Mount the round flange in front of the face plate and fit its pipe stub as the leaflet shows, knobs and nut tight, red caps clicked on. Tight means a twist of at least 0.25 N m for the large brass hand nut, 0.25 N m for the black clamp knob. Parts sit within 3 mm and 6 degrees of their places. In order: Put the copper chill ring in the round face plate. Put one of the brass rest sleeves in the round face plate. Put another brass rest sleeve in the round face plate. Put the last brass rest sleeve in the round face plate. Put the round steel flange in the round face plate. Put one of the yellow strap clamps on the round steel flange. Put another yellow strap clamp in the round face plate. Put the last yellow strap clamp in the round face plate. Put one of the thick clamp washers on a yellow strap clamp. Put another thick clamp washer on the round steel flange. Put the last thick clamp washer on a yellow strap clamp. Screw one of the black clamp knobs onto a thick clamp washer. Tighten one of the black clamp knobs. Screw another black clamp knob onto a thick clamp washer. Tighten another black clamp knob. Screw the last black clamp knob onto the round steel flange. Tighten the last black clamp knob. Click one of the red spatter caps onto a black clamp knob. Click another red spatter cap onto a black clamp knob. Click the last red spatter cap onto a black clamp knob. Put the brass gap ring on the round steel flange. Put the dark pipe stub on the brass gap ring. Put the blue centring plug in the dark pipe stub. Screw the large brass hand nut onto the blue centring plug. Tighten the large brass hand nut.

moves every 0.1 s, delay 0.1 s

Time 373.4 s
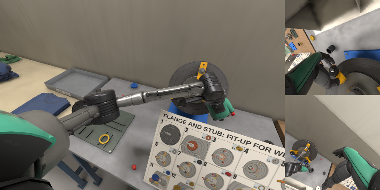C540 R584493317500600500543500590096t515488623i521606624m504606625r487607622l472604602e606498236 L575596344536549579458433561049t515486624i524421625m506421625r490460566l479461559e468568317 E526539

Lt500494500i500505500m500506500
L500500500501501502500t500489500i500511500m500511500
L500500500503504507500t500492500i500508500m500508500
L500499500506509514500t500494499i499502500m500502499r500500499
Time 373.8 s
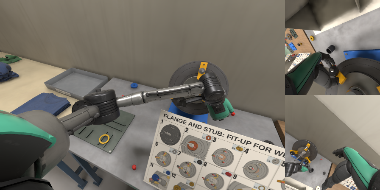C540 R584493317500600500543500591096t515488623i521606624m504606625r487607622l472604602e606498236 L575596344536549579459432561038t515480624i524427625m506427625r490460566l479461559e469568317 E526539

L500499500512517527500t501485497i499503499m500505497r500500497l500500498
L500499500518524538500t501477494i499509498m500510496
L501500499520528544500t501477493m500511496r500500497l501500497
L501500499520529546500t500476493i499512497m500513496r500500497
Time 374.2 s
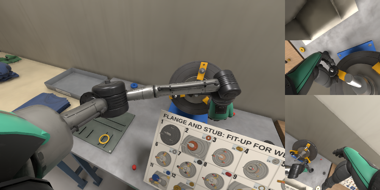C540 R584493317500600500543500591096t515488623i521606624m504606625r487607622l472604602e606497236 L575596344537549579508413549032t516477624i524430625m506429625r490460563l479461557e483555316 E526539

L500500499520528547500t500476493r500500497l501499498e543472481
L500500499521528546500r500500497l500499498
L500500499521528546500t499475493i498510498l500500498
L500499499519527543500r500499497l500500498e523503480
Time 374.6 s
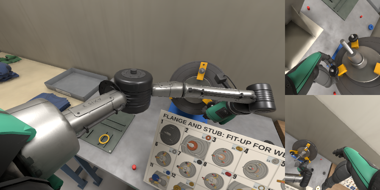C540 R584493317500600500543500590096t515488623i521606624m504606625r487607622l472604602e606498236 L575595344537549579574434507032t517477624i524431625m506430625r490460560l479460554e499546308 E526539

L500499499512517528500
L500500499r500499498l500499498
L500500499501501502500e501504498
Lt499478494i499509498m500511497r500499499
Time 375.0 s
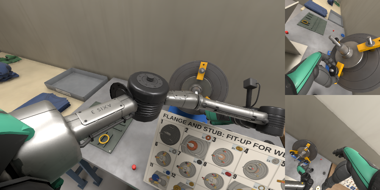C540 R584493317500600500543500591096t515488623i521606624m504606625r487607622l472604602e606497236 L575595344536550579591462483032t516477624i524431625m505429625r490459557l478459552e502548305 E526539

Lt499475492i499510497m500512496l500499499
Lt499481495i499508498m500509497
L500501499500500499500t500494499i499503500m500503499
L499501499499499498500t500501500i500499500m500499500r500501500l500501501
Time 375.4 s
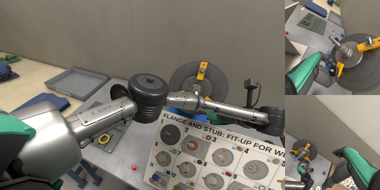C540 R584493317500600500543500591096t515488623i521606624m504606625r487607622l472604602e606497236 L575595344536550579591462483032t516477624i524431625m505429625r490458557l478458551e502549305 E526539

L499500499497496493500t500501500i500499500m500499500
L500500500493492486500t500501500i500498500m500498500
L500500500488483473500t500501500i500498500m500497500
L499500501483476462500t500505500i499495500m500494500r500500502l501500501e478501518
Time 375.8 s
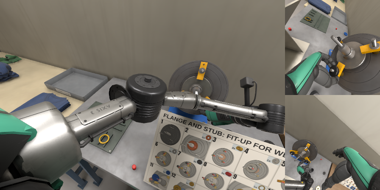C540 R584493317500600500543500591096t515488623i521606624m504606625r487607622l472604602e606497236 L575595344536550579585448493037t516480625i524428625m505427625r490459557l478459552e499550307 E526539

L498501501480472456500t499506500i499493500r500500504e470497524
L499500501479472455500m501496500r500501504l501501505
L499500500479472454500t499502500i500497500r500500506
L499500500479472454500
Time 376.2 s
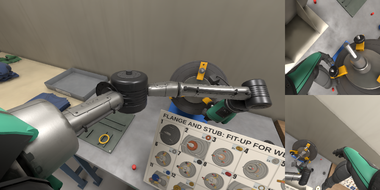C540 R584493317500600500543500591096t515488623i521606624m504606625r487607622l472604602e606498236 L575596344536550579533414539049t515485625i523422625m506421626r491460561l479460555e485554316 E526539

L499500499479472454500l500500502
L500500500481474457500r500500502l500500502
L499500500488483473500e473528496
L499500500495494489500
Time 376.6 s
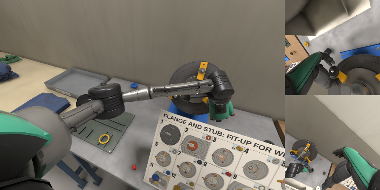C540 R584493317500600500543500591096t515488623i521606624m504606625r487607622l472604602e606498236 L575596344536550579462431561050t515486625i523421625m506421626r491460565l479460559e469567317 E526539

hold
L501500500
Ll500501501
hold
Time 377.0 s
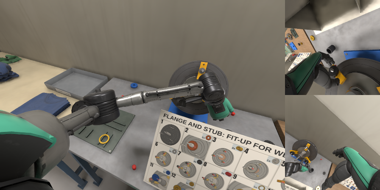C540 R584493317500600500543500591096t515488623i521606624m504606625r487607622l472604602e606497236 L575596344536550579457434562050t515486625i523421625m506421626r491460566l479460559e468568317 E526539

Lt500494500i500505500m500506500
L500500500501500501500t500488500i500511500m500512500
L500500500502503505500t500488500i500511500m500511500
L500499500505506510500t500493499i500503500m500503499l500499499
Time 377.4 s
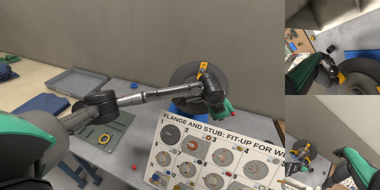C540 R584493317500600500543500591096t515488623i521606624m504606625r487607622l472604602e606497236 L575596344536549579459432561035t515479625i523429625m506428626r491460566l479461560e469567317 E526539

L501499500509513520500t501485496i500504499m500506497r499500497l501499498
L501499500515521533500t501476493i499509497m499511495l501500497
L501499499519526542500t501476493i499510497r500500497l501500497
L501499499520528545500t500474492i499512497m500514495r500500497
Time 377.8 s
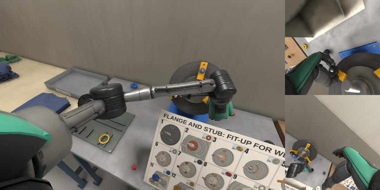C540 R584493317500600500543500591096t515488623i521606624m504606625r487607622l472604602e606497236 L575596344537549579499415553032t516476624i524430625m506429625r490460563l479461557e481557317 E526539

L501500498520529546500r500500497l501500498e544469484
L501500498521529546500r500500497l500500498
L501500499521529546500r500499497l500500498
L501500499520528546500e530498476
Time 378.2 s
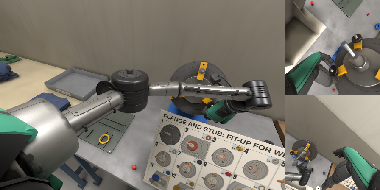C540 R584493317500600500543500590096t515488623i521606624m504606625r487607622l472604602e606498236 L575595345537549579568428513031t517477624i524431625m507430625r490460560l479461554e497547310 E526539

L501499499516522537500t499474492m499513496r500499498l500499498e518508482
L500500498508511519500
hold
Lr500499499l500499499
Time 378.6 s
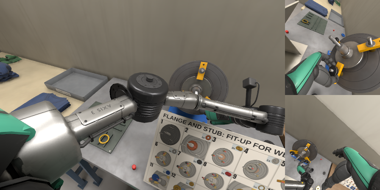C540 R584493317500600500543500590096t515488623i521606624m504606625r487607622l472604602e606497236 L575595344536550579591462483031t516476624i524431625m506430625r490459557l478460552e502548305 E526539

hold
Lt499487497i499505499m500507498
Lt500499500i500499500m500500501r500501501l500501501
L500501499498498496500t500501500m500499500
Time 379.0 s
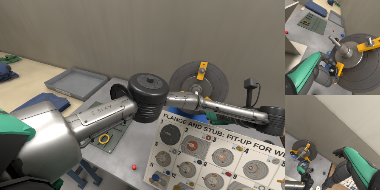C540 R584493317500600500543500591096t515488623i521606624m504606625r487607622l472604602e606497236 L575595344536550579591462483033t517478625i525430625m506429626r490459557l478459552e502548305 E526539

L500501499495494490500t500501500i500499500m500498500
L500500499491487480500t499501500i500498500m500498499
L499500500485479467500t500502500i500497500m500497500
L498500502481474458500t499507500i500492500m500493500r500500502l501500502e473502522
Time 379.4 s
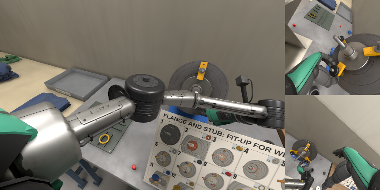C540 R584493317500600500543500591096t515488623i521606624m504606625r487607622l472604602e606497236 L575595344536550579578437505038t516480625i525427625m506426626r490459558l478460553e498550308 E526539

L498500501480472455500t499506500i499493500m500495500r500500504l501501504e464499526
L499500500479471454500i499496500
L499501500479472454500l500500503
L499500500479472454500r500500502l500500503
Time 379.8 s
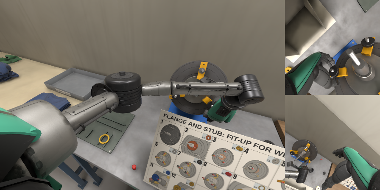C540 R584493317500600500543500591096t515488623i521606624m504606625r487607622l472604602e606497236 L575596344536550579514413548050t516486625i524421625m506421626r490459562l479461557e483555317 E526539

L500500500479472454500l500500502
L500500500484478464500r500500502l500500502e464535497
L499500500492489482500r500500502
L500500500498497494500
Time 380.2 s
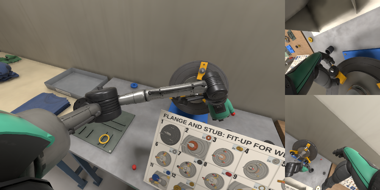C540 R584493317500600500543500591096t515488623i521606624m504606625r487607622l472604602e606497236 L575596344536550579458433561050t515486625i524421625m506421626r490459564l478461559e469567317 E526539

Lr500500502
hold
Lt500494500i500505501m501506500
L499499500501501501500t500488500i500511501m501512500
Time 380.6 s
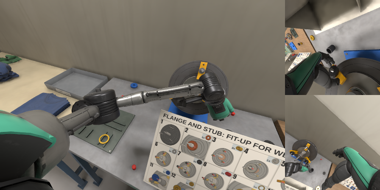C540 R584493317500600500543500591096t515488623i521606624m504606625r487607622l472604602e606497236 L575596344536549579457434561047t515485625i524422625m506423626r491459566l478461560e468568317 E526539

L499499500502503505500t500491500i500509500m500508500
L500499500504506510500t500492499i500504499m500504499r500500499l501500499
L501500500509512520500t501485496i499505498m499508497r500500497l501500498
L501500500515521533500t501476492i499510497m500512495l501500497
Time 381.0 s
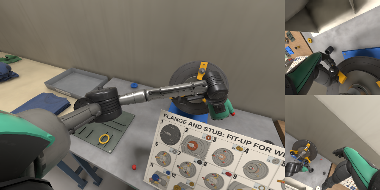C540 R584493317500600500543500590096t515488623i521606624m504606625r487607622l472604602e606497236 L575596345536549579474424559033t516477625i524430625m506429626r491459565l479461559e473564318 E526539

L500499499519527542500t500476492r499500497
L500499499521529545500t500474492i499511497m500514495r499500497l500500498
L501500499521529546500r500500497l500500498e544469484
L501499499521528546500r500500497l500500498
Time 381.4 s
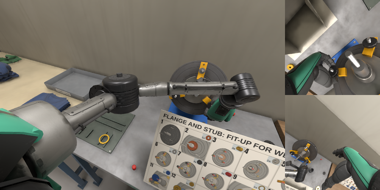C540 R584493317500600500543500590096t515488623i521606624m504606625r487607622l472604602e606497236 L575596345537549579545416531031t517477624i524431625m506430625r490460561l479460556e490550314 E526539

L500499499521528546500r500499497l500499498
L501499499520528546500e529499476
L501499499516522537500t499474492r500499497l500499498e517507482
L500500498508511519500
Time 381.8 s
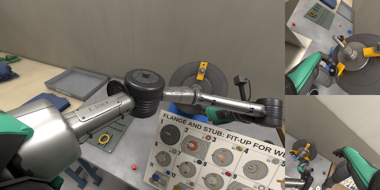C540 R584493317500600500543500590096t515488623i521606624m504606625r487607622l472604602e606497236 L575595345536550579589458486031t517476624i524431625m506430625r490459558l478459553e501548306 E526539

L500500499
Lt498477493i499508498m500512496r500499499l500499498
Lt499474492i498510498m500513495
Lr499498499
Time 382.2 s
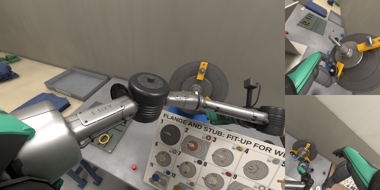C540 R584493317500600500543500591096t515488623i521606624m504606625r487607622l472604602e606497236 L576595344536550579591462483031t516477624i524431625m506430625r490458556l478458551e502548305 E526539

Lt499480495i499507499m500510497r500499500
Lt499493499i500503499m500504499r500501500
L500500499499499498500t500501500i501500500m500499500l500500501
L500500499497496493500t500501500i500499500m500499500
L500500499494492486500t500501500i500498500m500498500
L500500499488484473500t500502500i500498500m500498500
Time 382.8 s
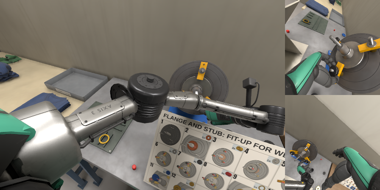C540 R584493317500600500543500591096t515488623i521606624m504606625r487607622l472604602e606497236 L575595344536550579589456488036t516479625i524430625m507427626r490458556l478458551e501549306 E526539

L499500500482476462500t500506500i500494500m500495500r500500502l500501501e477505518
L498500501480472456500t499506500i499492500m500494500r500500504l501502503e471501523
L498500501479471455500i499494500r500501503l501502505
L499500500479472454500i500498500m500499499r500501506l501500504e458517521
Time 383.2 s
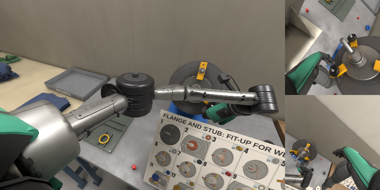C540 R584493317499600500543500591096t515488623i521606624m504606625r487607622l472604602e606497236 L575596344536549579550418528048t516484625i524422625m507422626r490459559l478460553e489551314 E526539

L499501500479472454500l500500503
L500501500479472455500r500500504
L499500500481474458500r500500502l500500502e458541499
L499499500488483473500r500500502
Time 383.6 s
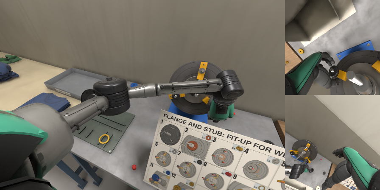C540 R584493317500600500543500591096t515488623i521606624m504606625r487607622l472604602e606498236 L575596344536550579476423560049t515485625i524421625m507422625r490460564l478460557e472564318 E526539

L499500500496494489500
Ll501501501
hold
L500500500500500500500
